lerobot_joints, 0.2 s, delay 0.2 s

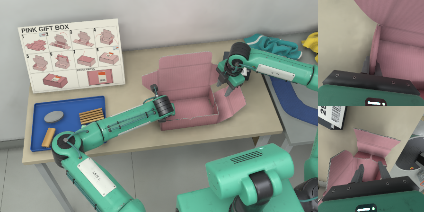R joints 102 41 -90 99 -80 88 -50, 605 -169 148, 8 12 -99, -94 -32 -11, 44. L joints 91 33 -96 107 62 -75 74, 632 93 22, 46 -5 -89, -9 -100 0, 9. Torso joints 467. Base. Camera -208 282 1286, 57 -13 -81, -24 -97 -1
{"right_j1.pos": 102.2, "right_j2.pos": 40.8, "right_j3.pos": -90.3, "right_j4.pos": 99.1, "right_j5.pos": -80.3, "right_j6.pos": 87.9, "right_j7.pos": -50.0, "right_grip.pos": 40, "left_j1.pos": 90.6, "left_j2.pos": 33.2, "left_j3.pos": -96.5, "left_j4.pos": 107.5, "left_j5.pos": 61.9, "left_j6.pos": -74.9, "left_j7.pos": 74.0, "left_grip.pos": 8, "t1.pos": 466.5, "forward.pos": 0.0, "left.pos": 0.0, "turn_left.pos": 0.0}

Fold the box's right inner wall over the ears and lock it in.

{"right_j1.pos": 98.3, "right_j2.pos": 51.6, "right_j3.pos": -84.7, "right_j4.pos": 101.9, "right_j5.pos": -77.8, "right_j6.pos": 83.3, "right_j7.pos": -86.9, "right_grip.pos": 26, "left_j1.pos": 89.9, "left_j2.pos": 33.3, "left_j3.pos": -97.1, "left_j4.pos": 107.3, "left_j5.pos": 60.5, "left_j6.pos": -74.3, "left_j7.pos": 74.2, "left_grip.pos": 7, "t1.pos": 466.3, "forward.pos": 0.2, "left.pos": 0.0, "turn_left.pos": 0.0}
